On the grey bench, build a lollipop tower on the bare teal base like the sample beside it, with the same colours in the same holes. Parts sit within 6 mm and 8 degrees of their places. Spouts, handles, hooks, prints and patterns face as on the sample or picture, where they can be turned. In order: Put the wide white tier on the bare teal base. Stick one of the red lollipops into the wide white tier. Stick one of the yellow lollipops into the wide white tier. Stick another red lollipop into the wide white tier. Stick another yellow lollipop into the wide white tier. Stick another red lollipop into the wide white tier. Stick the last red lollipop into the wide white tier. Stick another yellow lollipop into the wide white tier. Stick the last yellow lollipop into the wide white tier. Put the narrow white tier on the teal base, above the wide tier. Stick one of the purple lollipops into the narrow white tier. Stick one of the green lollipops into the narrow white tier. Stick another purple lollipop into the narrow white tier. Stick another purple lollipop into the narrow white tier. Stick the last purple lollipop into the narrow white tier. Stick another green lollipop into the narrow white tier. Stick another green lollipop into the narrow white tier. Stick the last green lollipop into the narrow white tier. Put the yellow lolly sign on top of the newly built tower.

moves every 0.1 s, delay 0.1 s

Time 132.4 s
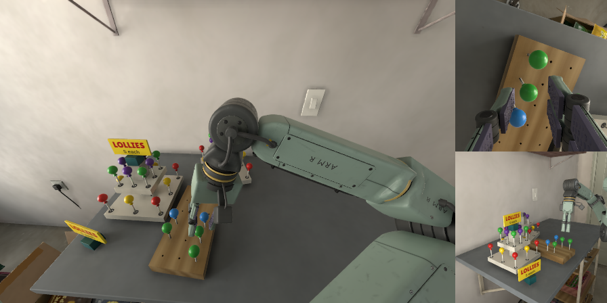C533 R483584299472596495406471480034e582556281

R494514485
R497508495
hold
hold
R500500500
R499502500
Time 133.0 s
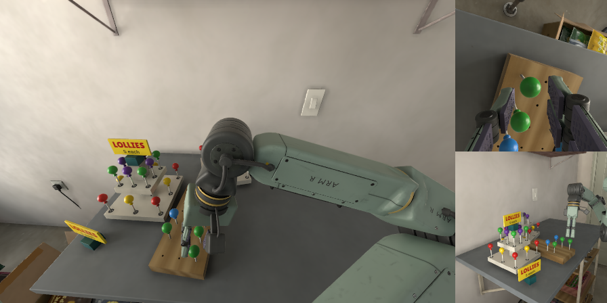C533 R481588293471596494406471480034e583557280

R498509499
R496516499
R495519499
R495518499
R497511499
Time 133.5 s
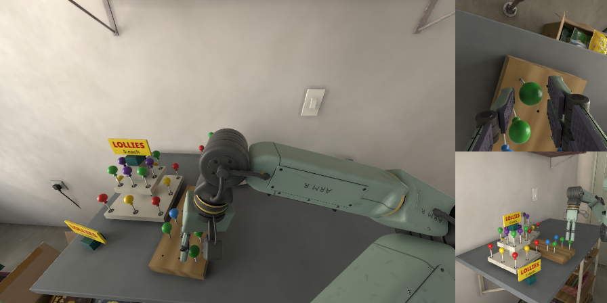C533 R479594293471596494406471480034e582559281

hold
hold
R500499500500500500485
hold
R500500500
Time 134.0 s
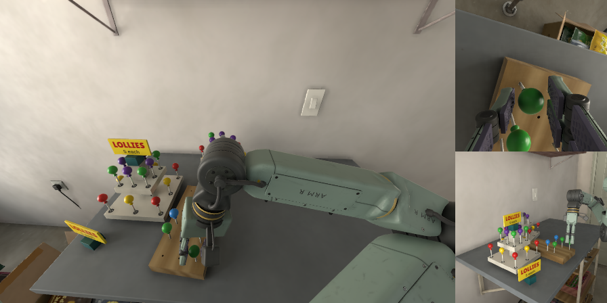C533 R478596292471596494406471480032e582560282

hold
hold
hold
R500486500500500500496e498492498
R500472500e496486498
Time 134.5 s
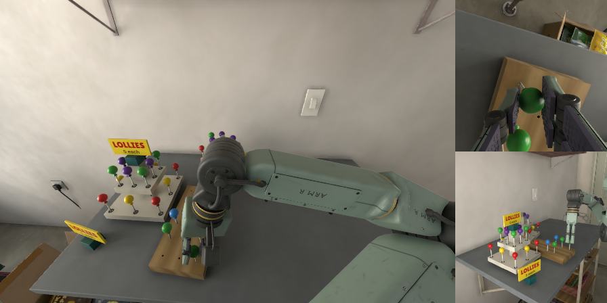C533 R478596292471596494406471480022e582560282

R502462501e495484499
R506464502e497489499
R516473508e503500494
R526482516e509511490
R530487530e507514494
